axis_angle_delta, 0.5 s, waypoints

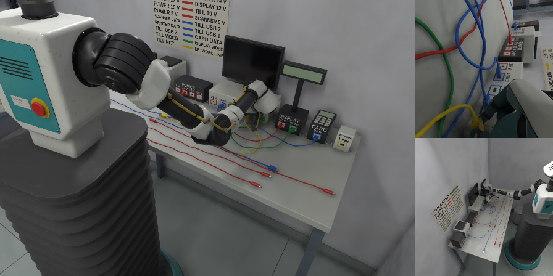R 627 -329 37, 68 -9 -73, 12 99 0, 2, tips 18 35 124, 16 58 126, 7 45 63, -10 43 56, -22 42 51. Base. Camera -454 -552 695, 75 29 -59, 38 -92 3

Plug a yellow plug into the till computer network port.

position: 0.8 -0.3 0.0; rotation: -0.32 -0.80 -0.51 0.7; gripper: 0.0; thumb: 0.0 3.1 -1.4; index: 0.7 -3.4 -1.8; ring: 0.0 -0.1 0.0; little: 0.1 -0.1 0.0
base: 0.0 0.0 0.0
